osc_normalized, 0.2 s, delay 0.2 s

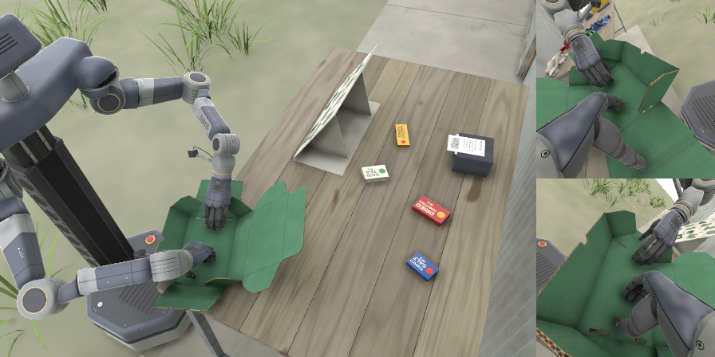R 511 -53 838, 1 -3 -100, -16 99 -3, 42, tips 15 18 124, 21 75 125, 4 76 125, -12 76 121, -27 78 110. L 457 143 845, -12 0 -99, -24 97 3, 96, tips 15 12 123, 21 -106 124, 4 -107 125, -13 -107 121, -28 -105 102. Base. Camera 1052 -436 1922, -35 54 -76, 89 45 -9

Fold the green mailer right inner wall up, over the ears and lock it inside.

[-0.042, -0.009, -0.011, 0.001, -0.004, -0.066, 0.11, 0.000, 0.000, 0.000, 0.005, 0.003, 0.007, 0.000, -0.001, 0.006, 0.000, 0.000, 0.000, 0.000, 0.000, 0.000, 0.009, 0.005, -0.018, -0.009, -0.002, -0.061, -1.00, 0.000, 0.000, 0.000, 0.000, 0.000, 0.000, 0.000, 0.000, 0.000, 0.000, 0.000, 0.000, 0.000, 0.000, 0.000, 0.000, 0.000, 0.000]
